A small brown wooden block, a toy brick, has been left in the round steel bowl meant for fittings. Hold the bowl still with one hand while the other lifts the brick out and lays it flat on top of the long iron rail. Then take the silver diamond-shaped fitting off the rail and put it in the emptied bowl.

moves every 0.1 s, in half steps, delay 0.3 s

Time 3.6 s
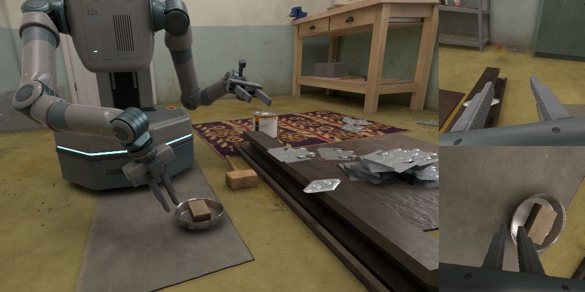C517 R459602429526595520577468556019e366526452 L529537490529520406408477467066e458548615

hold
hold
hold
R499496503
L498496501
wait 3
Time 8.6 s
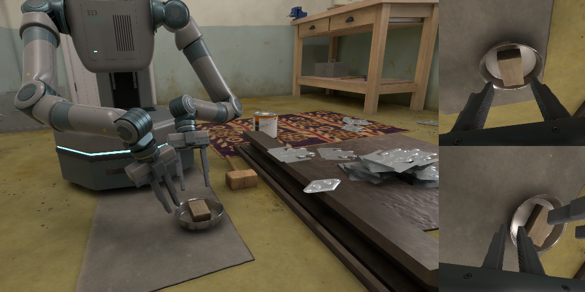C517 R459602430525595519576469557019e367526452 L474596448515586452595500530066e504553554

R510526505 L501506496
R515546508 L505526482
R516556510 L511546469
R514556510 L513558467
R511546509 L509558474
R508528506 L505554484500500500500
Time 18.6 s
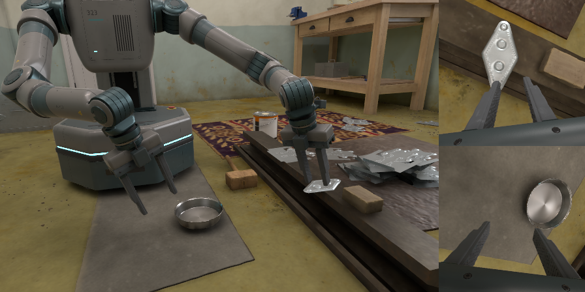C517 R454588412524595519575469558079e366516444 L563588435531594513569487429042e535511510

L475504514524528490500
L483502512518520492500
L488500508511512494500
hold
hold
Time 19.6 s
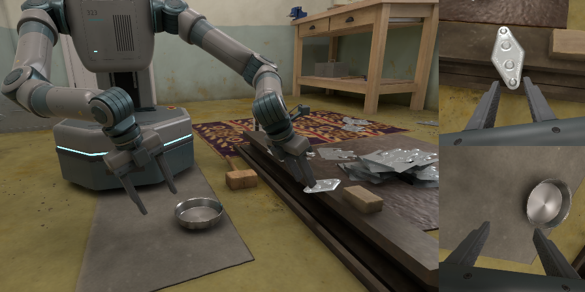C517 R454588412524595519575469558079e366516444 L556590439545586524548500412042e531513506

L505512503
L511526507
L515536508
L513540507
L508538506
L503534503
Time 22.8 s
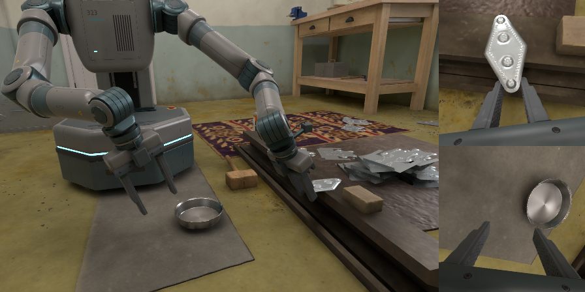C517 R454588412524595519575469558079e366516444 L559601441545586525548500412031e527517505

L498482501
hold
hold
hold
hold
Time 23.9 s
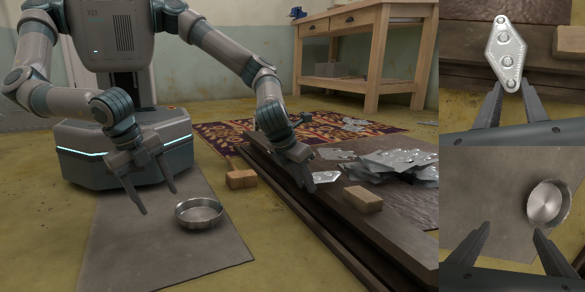C517 R454588412524595519575469558079e366516444 L558594441545586524547500412031e530514506

L371494518501540508500
L363496518503542510500
L359498519503542510500
L357498520503542510500
L357498520501544510500
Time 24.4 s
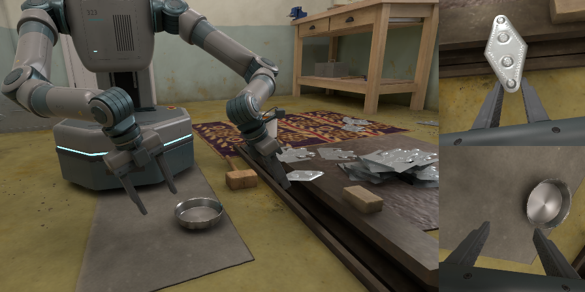C517 R454588412524595519575469558079e366516444 L538592443546588514527501404031e533515512

L357498520501544510500
L357498520501544510500
L357498518501542510500
L359500518501542510500
L357506518501544510500
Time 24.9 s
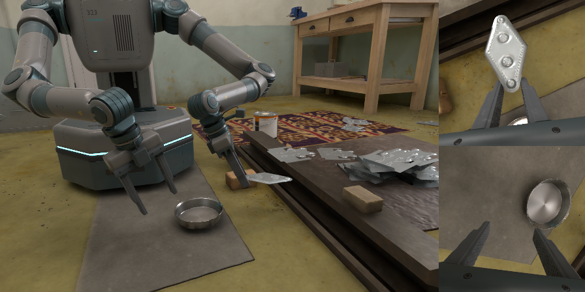C517 R454588412524595519575469558079e366516444 L510592447542591501497503400031e531519514

L359514519501544508500
L359524519501544508500
L365532518501540508500
L375536515501538508500
L399536513501530508500
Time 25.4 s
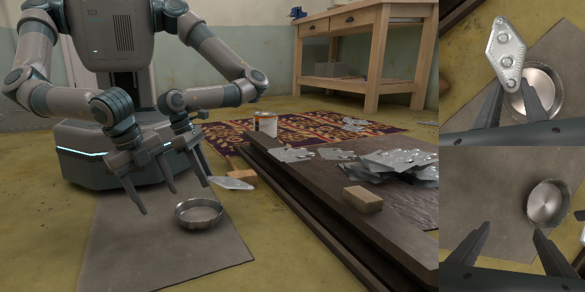C517 R454588412524595519575469558079e366516444 L482594450535593490467502406031e524525511

L425532509500524506500
L456522506
L476514503
hold
hold
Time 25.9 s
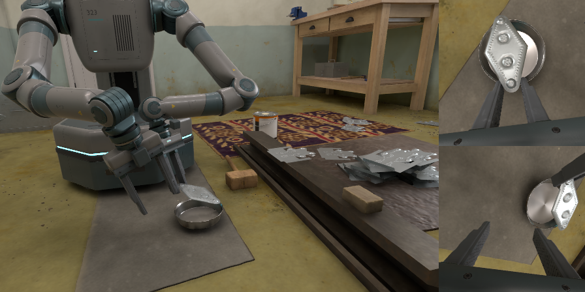C517 R454588412524595519575469558079e366516444 L461601453528595483447501415031e515532508

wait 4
L502500499
hold
hold
hold
L499510503
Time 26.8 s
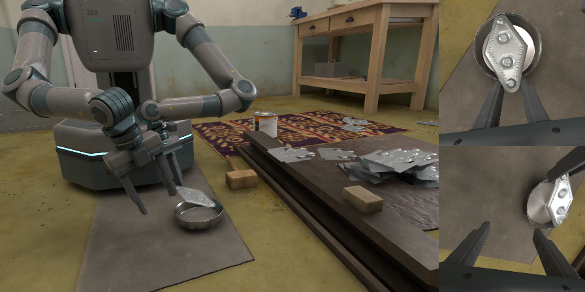C517 R454588412524595519575469558079e366516444 L459602453527595483446500416031e513533508

L497524503
L495538506
L495546504
L496546501
L498542501
L498532501
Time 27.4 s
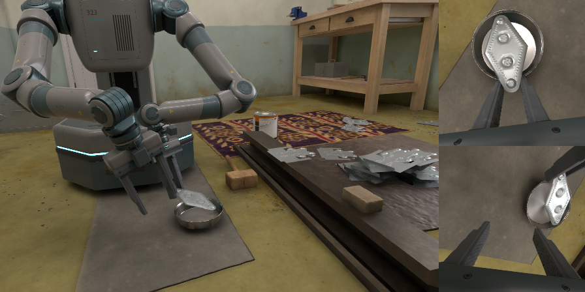C517 R454588412524595519575469558079e366516444 L459606454527595483446501416031e513534509

L500520500498500501517
L500510500
hold
hold
hold
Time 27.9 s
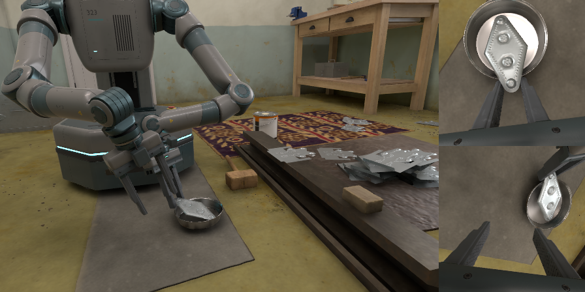C517 R454588412524595519575469558079e366516444 L458614454527595483446500416031e511536510

hold
L499490503500500500532
L495476504
L488450508
L485426511
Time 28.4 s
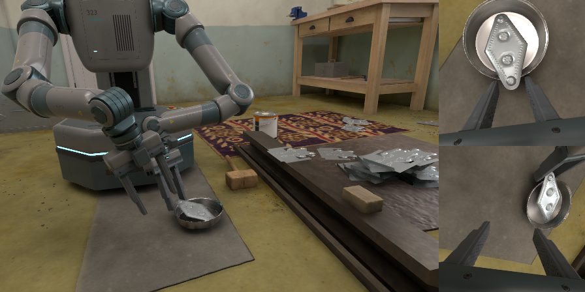C517 R454588412524595519575469558079e366516444 L458614454527595482446500416063e511536511

L487414512
L499414511
L526420509
L552424505
L570428503
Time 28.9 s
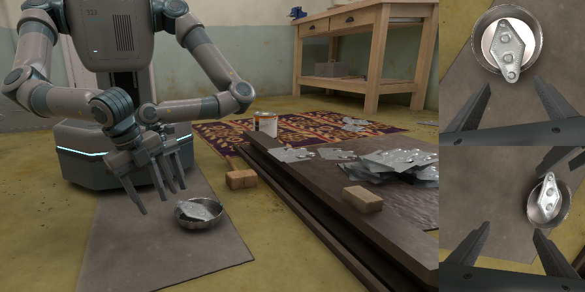C517 R454588412525595519575469558079e366516444 L456603456527595482446499416080e512535509

L572434502
L559448502
L540464500
L521480502
hold
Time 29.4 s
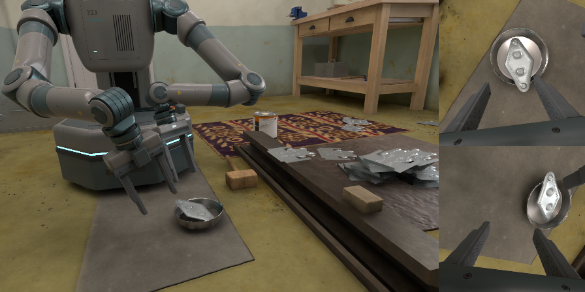C517 R454588412525595519575469558079e366516444 L467589457527595482446499416080e521527510

hold
hold
hold
hold
hold
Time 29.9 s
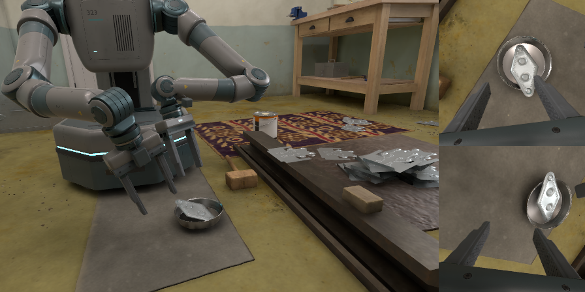C517 R454588412524595519575469558079e366516444 L471585457527595482446500416080e525524512

hold
hold
hold
hold
hold
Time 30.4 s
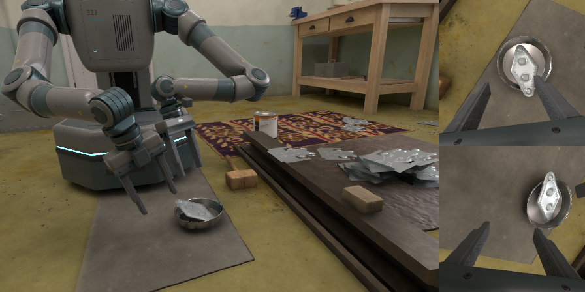C517 R454588412524595519575469558079e366516444 L471585457527595482446500416080e525524512

done
